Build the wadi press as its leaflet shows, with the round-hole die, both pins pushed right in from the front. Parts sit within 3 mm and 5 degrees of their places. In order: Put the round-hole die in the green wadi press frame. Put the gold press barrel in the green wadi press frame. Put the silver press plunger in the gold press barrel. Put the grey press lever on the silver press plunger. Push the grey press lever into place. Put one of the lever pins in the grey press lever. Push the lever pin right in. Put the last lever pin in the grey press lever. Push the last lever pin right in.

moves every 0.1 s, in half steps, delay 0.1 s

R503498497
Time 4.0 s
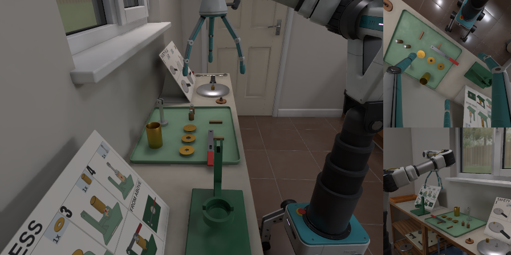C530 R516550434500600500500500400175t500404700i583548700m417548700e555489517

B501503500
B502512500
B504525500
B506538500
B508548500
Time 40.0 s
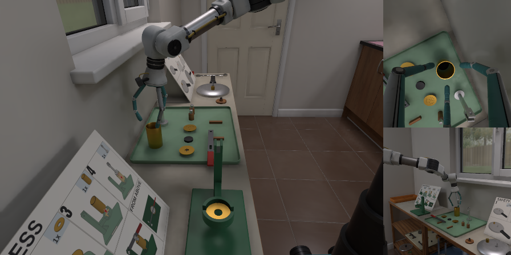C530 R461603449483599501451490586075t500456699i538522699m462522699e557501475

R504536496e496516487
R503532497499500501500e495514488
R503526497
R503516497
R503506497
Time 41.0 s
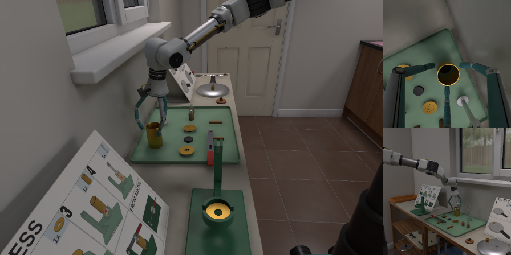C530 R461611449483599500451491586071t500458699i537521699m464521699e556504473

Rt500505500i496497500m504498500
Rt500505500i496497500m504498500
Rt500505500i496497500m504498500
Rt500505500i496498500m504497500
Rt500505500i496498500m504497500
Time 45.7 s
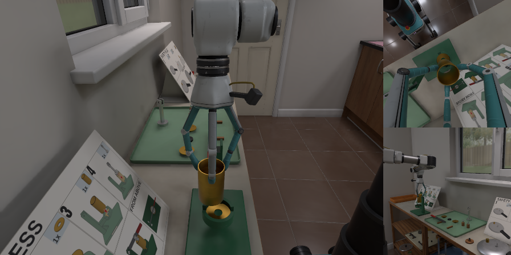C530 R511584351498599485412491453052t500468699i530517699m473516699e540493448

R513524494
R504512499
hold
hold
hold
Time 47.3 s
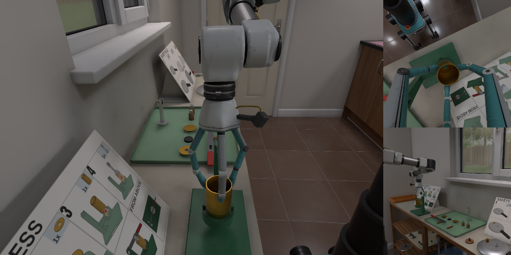C530 R514594350500599484414492450052t500468699i530517699m473516699e540500446

hold
hold
R503498500
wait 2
R503500497t500507499i490493498m509494498
Rt500499500i499500500m500499500
Ri501500500m499500500
Rt500499500i501501500m499501500
Rt500498500i502501500m499501500
Rt500497500i502501500m498501500
Rt500492500i506504500m492504500
R501498499i504503500m493504500
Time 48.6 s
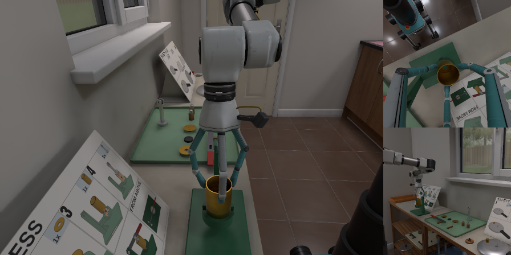C530 R514594350500599484414492450060t500464699i533519699m470518699e540500446

Ri503502500
hold
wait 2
R501484499
R503466500t500502500i498499500m502499500
R500440506t500508500i493496500m507496500
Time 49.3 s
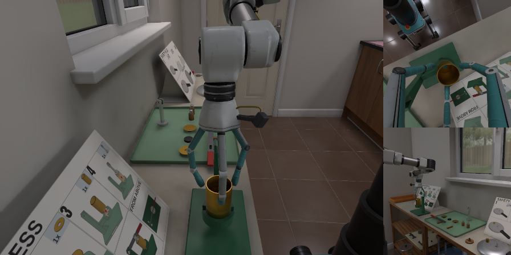C530 R514594350500599484414492450071t500458699i536521699m463521699e540500446

R496424517t500501500i499499500m501499500e501454526
R485412546503502503500t500505500i493496499m507496499e509442546
R476412578505504503500t500502500i498499500m502499500e518442562
R466426606505504503500t500504500i496498500m504498500e529450578
R459444622505504503500t500504501i497498501m503498501e539462586
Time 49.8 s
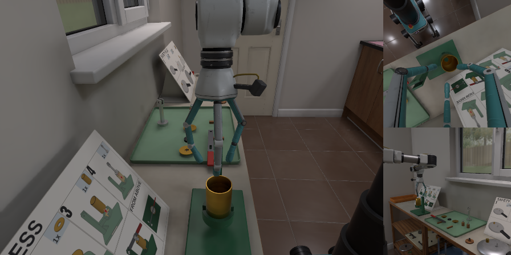C530 R511578357498599485413491451057t500464699i530517699m470517699e542490453

R456462631505504503500t500504500m504498500e545470586
R455474633505506503500t500504499i494497499m505497499e550476586
R455482636505506503500t500511497i486492496m513492496
R455490636507504505500t500501500i500500499m500500501
R455496636507504505500t500498501i504502501
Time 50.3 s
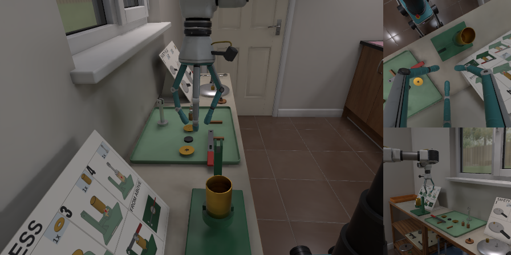C530 R501570385495599488412490454040t500472698i522513698m477513698e551483472

R454500635505504506500m493504502
R454504635505504506500e548498554
R453508636505504506500e544498546
R454510635505504503500e542500541
R454514635505506503500e535506533
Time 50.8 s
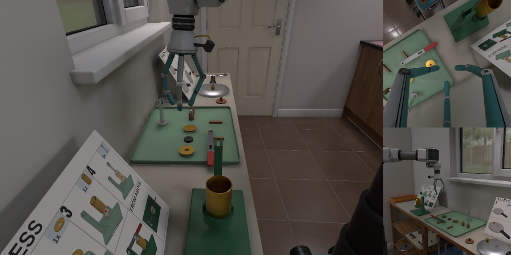C530 R490571416491599492411489456047t500470699i526515699m474515699e562483485

R455518636504506504500e531506529
R455520636505504506500
R455522636505504506500
R457526632505504506500
R457530632505506506500
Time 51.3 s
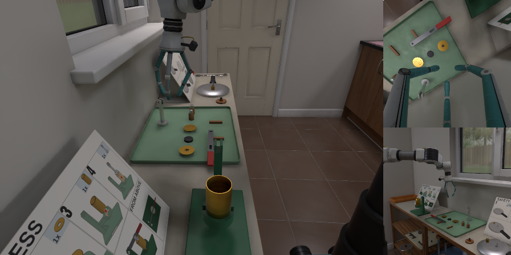C530 R479576449488599495410487459047t500470699i526515699m474515699e569485491

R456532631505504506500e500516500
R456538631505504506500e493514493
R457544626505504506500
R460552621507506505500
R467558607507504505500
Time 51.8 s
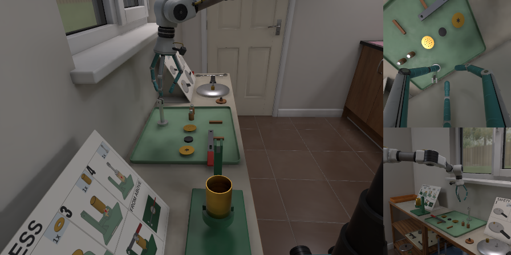C530 R469583475485599498409485461047t500470699i526515699m474515699e569487491

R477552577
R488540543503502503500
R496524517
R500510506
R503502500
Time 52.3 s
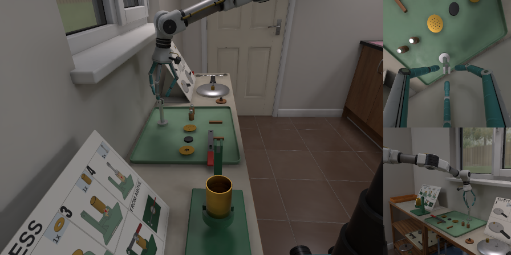C530 R464594492483599501408485463047t500470699i526515699m474515699e565494486

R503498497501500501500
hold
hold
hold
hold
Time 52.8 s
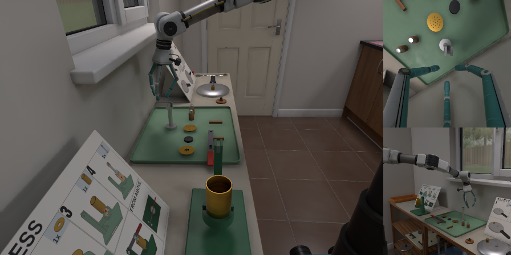C530 R464595492483598501408484463047t500470699i526515699m474515699e565494486

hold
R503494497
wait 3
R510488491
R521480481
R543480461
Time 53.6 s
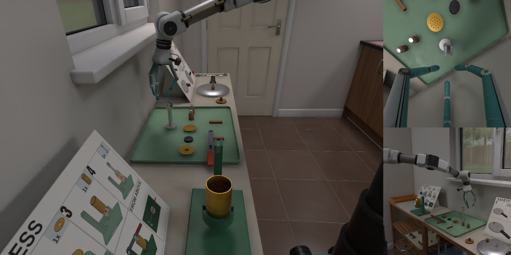C530 R464594492483598501408484463047t500470699i526515699m474515699e565494487

R558486445500502500500e542484538
R555498448e538490531
R539508463e519498515
R521510479
R511508488
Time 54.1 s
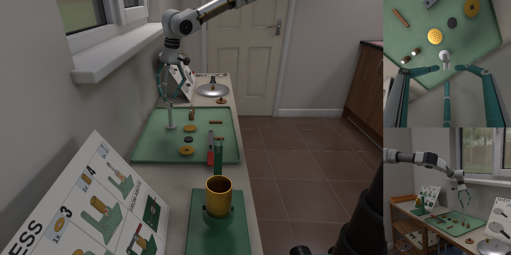C530 R473593483482598502408484464047t500470699i526515699m474515699e573491493

hold
hold
hold
hold
R504510499
R504526499
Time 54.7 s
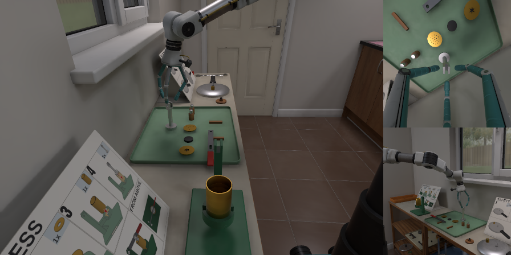C530 R474594482483599501408484464047t500470699i526515699m474515699e573491494

R504542499
R501548499
R501546499
R503540500
R503532497499500501500
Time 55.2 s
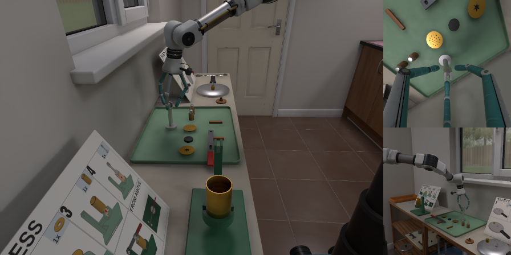C530 R474603482483599501408485464047t500470699i526515699m474515699e572495492

R503524497
R503514497
R503506497
hold
hold
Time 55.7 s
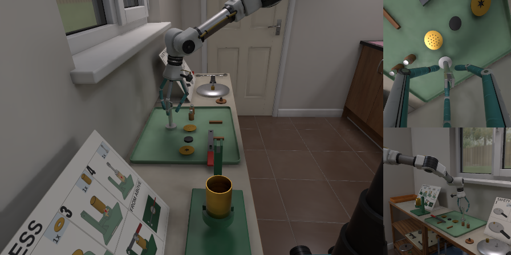C530 R474608482483598500408484464047t500470699i526515699m474515699e571498491

Rt500502500i498499500m502499500
Rt500504500i496498500m504498500
Rt500504500
Rt500504500i496498500m504498500
Rt500504500i496498500m504498500
Rt500504500i496498500m504498500
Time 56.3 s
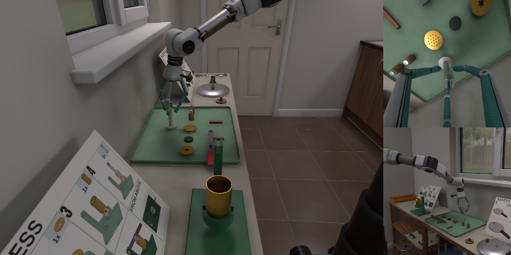C530 R474608482483598501408484464037t500475699i521512699m478513699e571498491

Rt500504500i496498500m504498500
Rt500504500i497498500m504498500
Rt500504500i497498500m504498500
Rt500504500i497498500m504498500
Rt500504500i497498500m504498500
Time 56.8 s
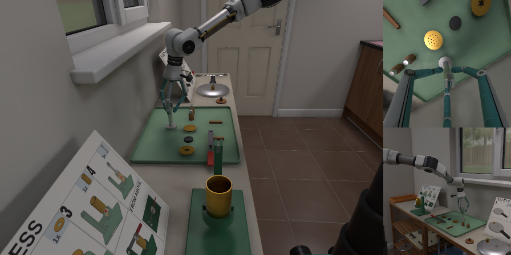C530 R474608482483598501408484464023t500482699i516509699m485509699e571498491

Rt500504500i497498500m504498500
Rt500504500i497498500m504497500
Rt500504500i496498500m504497500
Rt500499500i499500500m500499500
Rt500504499i494496498m506496498
R503498497t500509497i488493495m512493495
Rt500512495i485491493m516491493
Rt500511496i485491494
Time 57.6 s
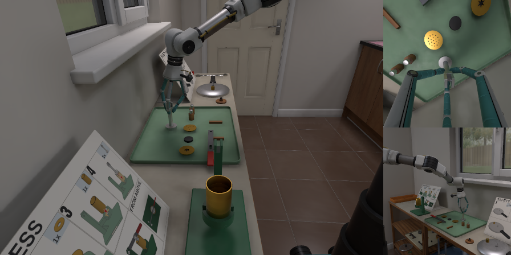C530 R474608482483598501408484464013t500487699i512507699m489506699e571498491

hold
Rm515492494
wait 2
R503480497
R503466497
R503454497e504478507
R503454497
R502464496
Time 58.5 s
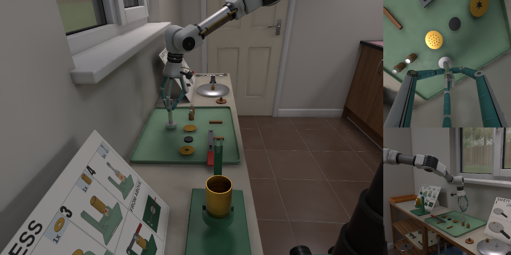C530 R474604482483598501408484464013t500488698i512507699m489506699e572495492

R503478497
R503488497
hold
hold
hold
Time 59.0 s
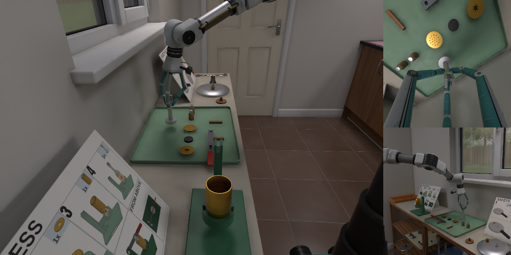C530 R474601482483598500408484464013t500488698i512507699m489506699e572494493

R499482490500502500500
R497466479500504500500
R494446449500512500500i485492494m515493494
R496434418500520497500
R499428388500526497500
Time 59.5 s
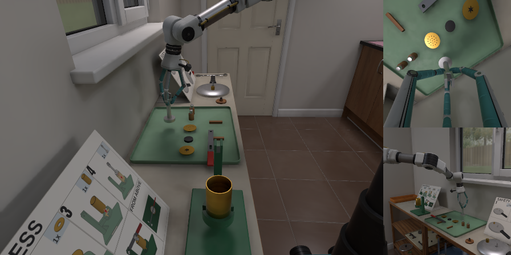C530 R474596479483599501407484467013t500488698i512507699m489506699e572492493

R504430373500528497500e470476478
R512434366499528499500e469476477
R518438364499528499500e470480476
R522444362499528499500e465486470
R526448361499526499500e460488464
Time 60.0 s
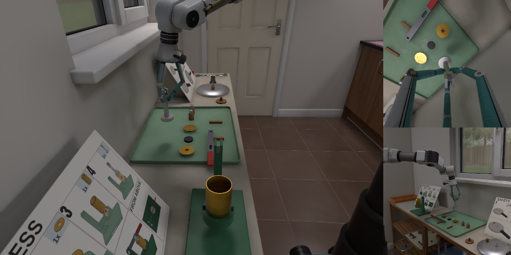C530 R474582453485599504402485486013t500488698i512507699m490507699e567487489

R529448361499526499500e461486462
R532450362499526499500e459486457
R536454360500528500500e453486451
R536456360500528500500e454488445
R542460361500528500500e452486441
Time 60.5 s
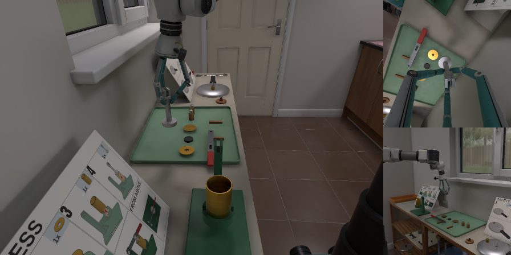C530 R480572424486599506401486506013t500488698i512507699m490507699e557484480

R543458362499526499500
R549462363499526499500
R549464363499526499500
R552466363500528500500
R555470363500528500500e456488411
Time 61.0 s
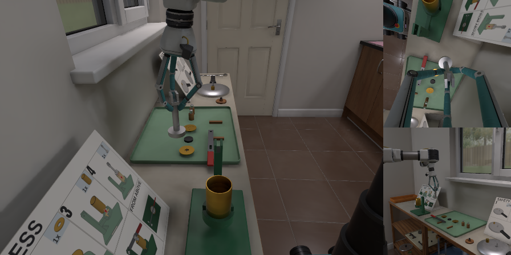C530 R490564394488599509404486526013t500488698i512507699m490507699e547481465

R559472365500528500500e457488407
R563478366500528500500e462490403
R567484368500528500500e466498402
R570492374501528501500e472502399
R571508391500524500500e480512411
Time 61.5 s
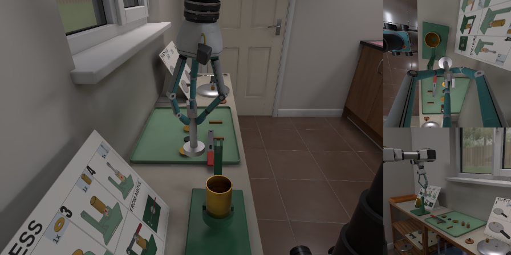C530 R502559365490599512412486546013t500488698i512507699m490507699e538479444

R566524415501520501500e487518431
R547534447e494524460
R524534476e498524483
R507522493e500514497
R504514499
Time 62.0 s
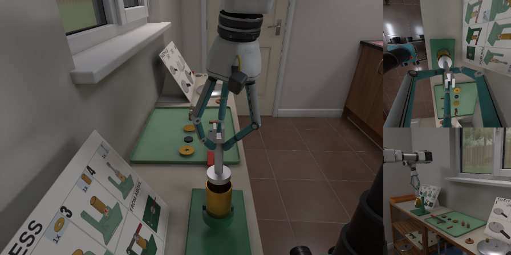C530 R514564349491599514419485557013t500488698i512507699m490507699e535483429

hold
hold
hold
hold
hold
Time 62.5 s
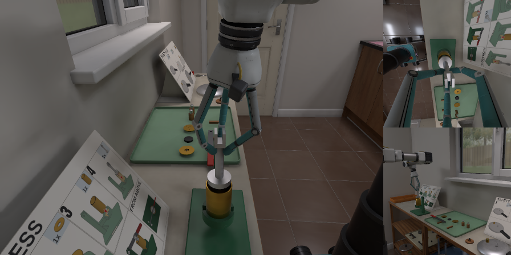C530 R514566349491599514419485557013t500488698i512507699m490507699e535484429

hold
R500498497
Rt500509497i484493493m516492493
hold
hold
R506504500499502501500
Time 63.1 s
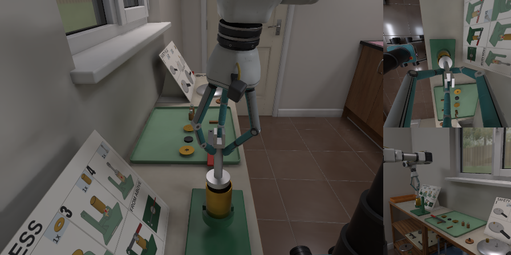C530 R513566349491599514419485557013t500488698i512507699m490506699e535484429

R507512502
R505520503
R503524500
R503536497
R502550496
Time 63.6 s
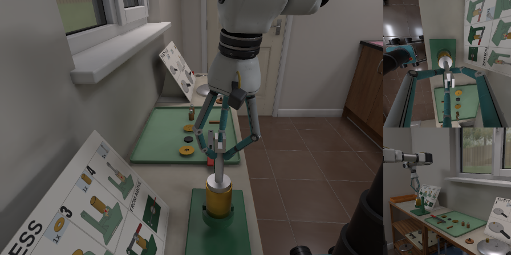C530 R514570350491599513420485557013t500488698i512507699m490506699e535486430

R503564497
R501570499
R501568499500500503500e503534495
R501564499
R503546497
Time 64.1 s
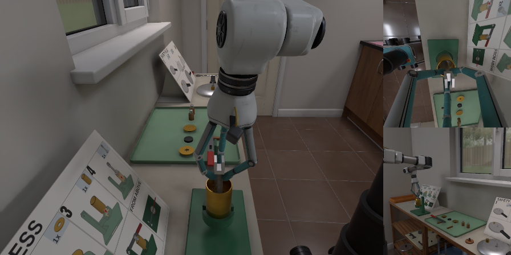C530 R514585349491599513420485557013t500488698i512507699m490506699e536493429

R504532499
R501514499
R501506499
hold
hold
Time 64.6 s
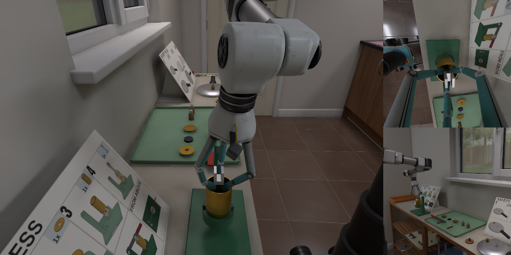C530 R514591349490599513420484557013t500488698i512507699m490506699e536497428

hold
R503498497t500505498i492496497m508496497
Rt500501500i500500501m500500501
R503496497t500499500i501500500m499500500
R501490499t500498500i501501500m499501500
R501484499t500499500i499500499m500500499
R501484499i500500499m500500499
R503484497t500495500i504502499m495503499
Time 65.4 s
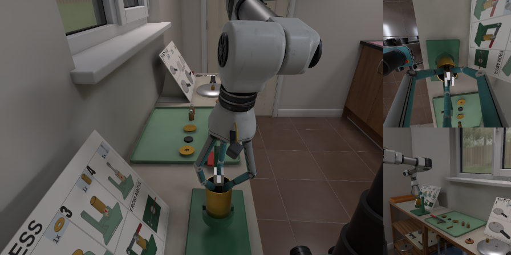C530 R514590349490599513420484557018t500485699i515508699m488508700e536497428

R503482497t500492500i507504500m492505500
R503480497t500493500m493504500
R501480499t500494501i505503501m494503501
R501480499t500495500i504502500m495502500
R501480499t500495500i503502500m496502500
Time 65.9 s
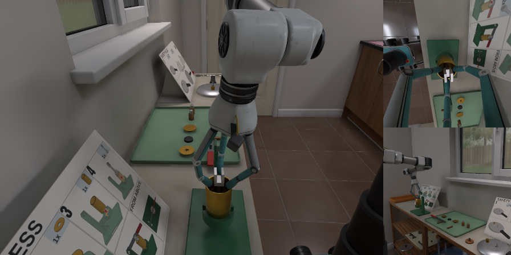C530 R514586349490599513420484558035t500477699i521512699m480512699e536495428

R503482497t500497500
hold
hold
hold
R501484499
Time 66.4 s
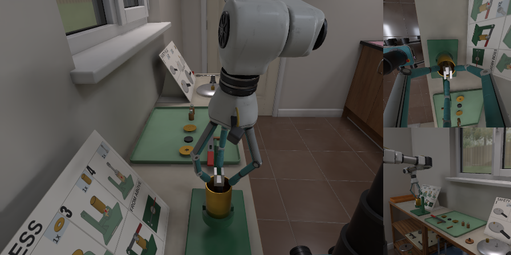C530 R514583349490599513420484557043t500472699i524514699m476514699e536494429

R501468499t500499500i502501500m498501500
R501444504499498499500e498466513
R502430517499494499500m499501500e500458527
R501430552499488496500t500499500e508456563
R502444589498480494500e519464596
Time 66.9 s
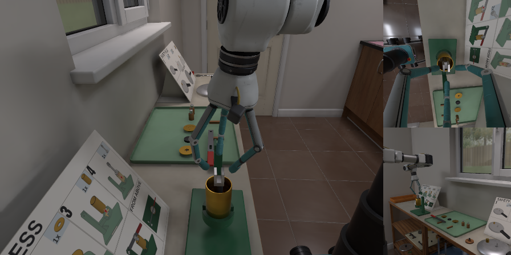C530 R514574351490599512418485556047t500471699i526515699m474515699e535489431

R500472620496476493500
R502500638495474491500
R502528643496476490500
R502544640495476491500
R501556636496476493500e567516617
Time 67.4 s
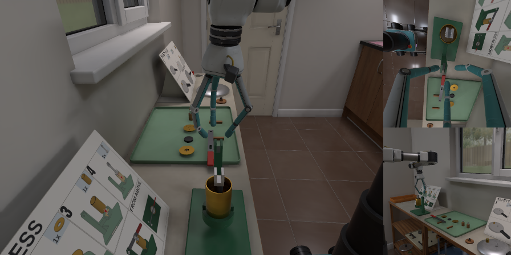C530 R514572378494600507409492541047t500470699i526515699m474515699e543485457

R501562630496476493500
R501568628498478494500
R500574623496478496500
R501582622496480496500
R502586619496480496500e567522566
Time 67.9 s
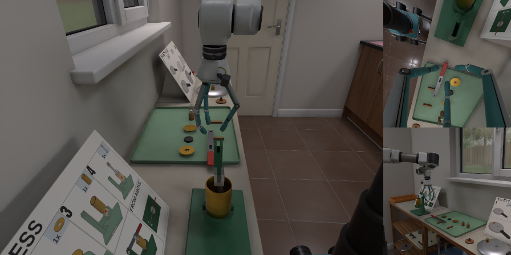C530 R514589409498600502403498523047t500470699i526515699m474515699e561492483

R502592616496480496500e562524555
R499596610495480497500e554526543
R501602598496482498500e544528531
R501600585496484498500
R501580558
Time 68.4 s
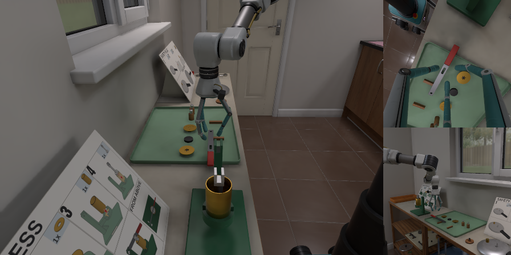C530 R514608430501600499401502510047t500470699i526515699m474515699e570496490

R501556534500494500500
R504532513
R503514503
hold
R501500499
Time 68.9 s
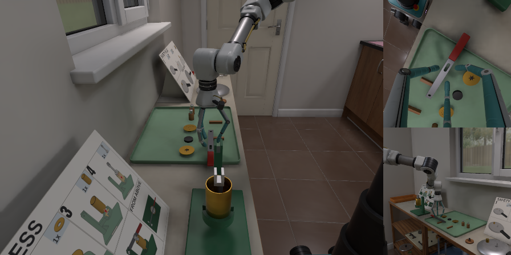C530 R514619437502600498400502506047t500470699i526515699m474515699e572500491

hold
hold
hold
R503510497
R502524496499502501500
R502532496
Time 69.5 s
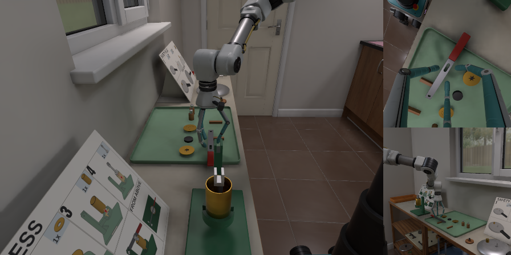C530 R514621437502600498400502507047t500470699i526515699m474515699e572501490

R502528496
R503518497
R503510497
hold
hold
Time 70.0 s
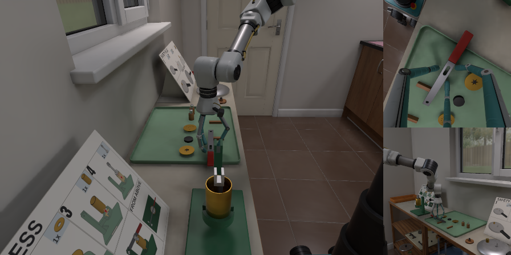C530 R514625436501600498400502507047t500470699i526515699m474515699e571504489

hold
Rt500505500i496497500m504497500
Rt500511500i491495500m509494500
Rt500512500i490494500m510494500
Rt500502500i498499500m502499500
Rt500507497i492495497m508495497
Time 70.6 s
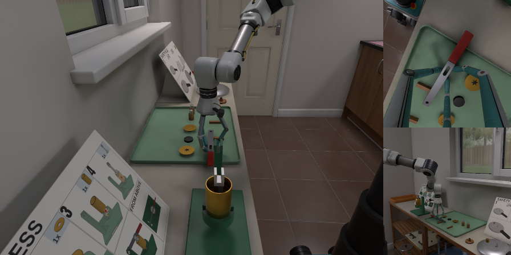C530 R514625436501600498400502507029t500479700i518511699m482511700e571504489

Rt500514494i484490493m516490493
Rt500519493i478487491m522487491
Ri484488493m516487493
Rt500521494i491487496m509486496
Rt500520494i495486497m505486497
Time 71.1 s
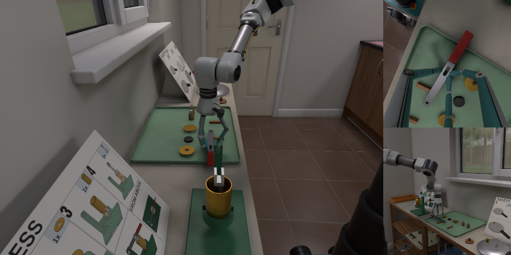C530 R514626436501600498400502507015t500480698i506509695m494509695e571504489

R501496499t500519494i496485497m505485497
Ri496484496m504484496
hold
hold
R503488497i497484496m503484496
R503478497
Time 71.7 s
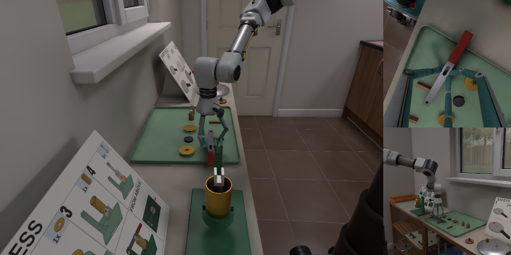C530 R514626436501600498400502507015t500479699i507508696m493508696e571504489

R501466499t500521493i498484496m502484496
R501460499i499484497m501484496
R501462499e502478509
R503468497i500484497m500484497
R501476499
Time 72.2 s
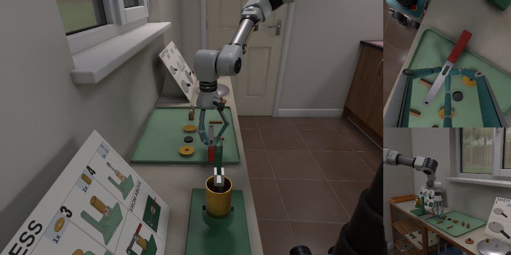C530 R514619436501600498400501507015t500478699i508506696m493507696e572501491

hold
hold
hold
hold
R515482492501500504500
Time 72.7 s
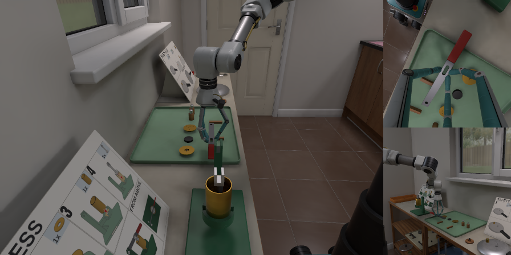C530 R514618437501600498400501507015t500478699i508506696m493506696e572499492

R528470486502500511500
R547458474503500527500
R560452460503500543500
R567448446504500553500
R565446437504500558500
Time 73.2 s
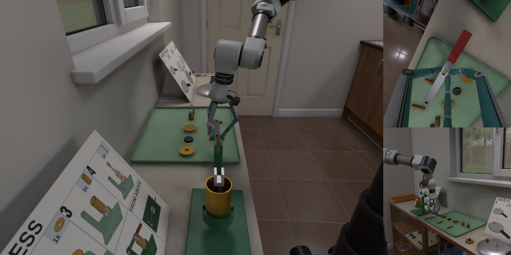C530 R520611432484599500402484507015t500477699i508506696m493506696e580499497

R558448432504502558500t500524492m499485497
R551450428504502558500
R545450425504500558500e511560485
R540450422502500560500e497572470
R534450418502500560500e486584454
